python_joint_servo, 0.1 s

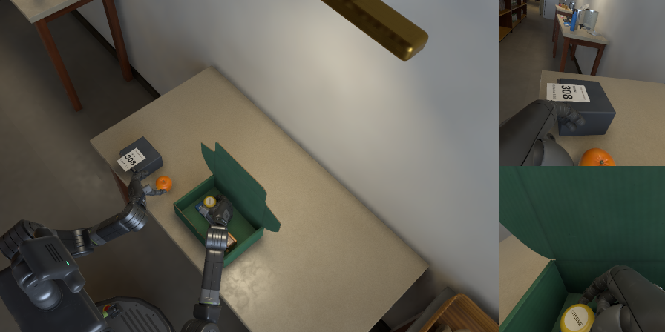R joints 50 11 -46 80 43 -47 59, 599 81 40, -1 77 -64, 100 2 0, 26, tips 15 18 124, 15 73 126, 6 45 63, -10 43 56, -22 42 51. L joints 21 10 -25 125 -44 -111 113, 474 257 84, 76 9 -64, 11 -99 0, 84, tips 15 3 125, 24 -96 125, 6 -96 125, -10 -40 66, -22 -39 60. Torso joints 247. Base. Camera 169 -504 1568, 36 35 -86, 75 -65 6
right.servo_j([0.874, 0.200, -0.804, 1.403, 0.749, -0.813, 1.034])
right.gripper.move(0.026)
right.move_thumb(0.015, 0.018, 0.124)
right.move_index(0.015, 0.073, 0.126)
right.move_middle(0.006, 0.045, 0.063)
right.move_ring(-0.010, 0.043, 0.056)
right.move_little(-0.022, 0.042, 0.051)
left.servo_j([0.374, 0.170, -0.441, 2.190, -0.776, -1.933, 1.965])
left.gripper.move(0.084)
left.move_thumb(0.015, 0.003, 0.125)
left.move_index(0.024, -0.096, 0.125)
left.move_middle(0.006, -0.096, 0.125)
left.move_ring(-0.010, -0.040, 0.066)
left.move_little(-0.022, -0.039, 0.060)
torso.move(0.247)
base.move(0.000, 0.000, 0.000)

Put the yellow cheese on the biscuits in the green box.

right.gripper.move(0.027)
right.move_thumb(0.015, 0.016, 0.124)
right.move_index(0.015, 0.074, 0.126)
right.move_middle(0.006, 0.044, 0.064)
left.servo_j([0.357, 0.170, -0.427, 2.100, -0.754, -1.847, 2.032])
left.gripper.move(0.077)
left.move_thumb(0.015, -0.001, 0.124)
left.move_index(0.024, -0.091, 0.125)
left.move_middle(0.006, -0.091, 0.125)
left.move_little(-0.021, -0.039, 0.059)
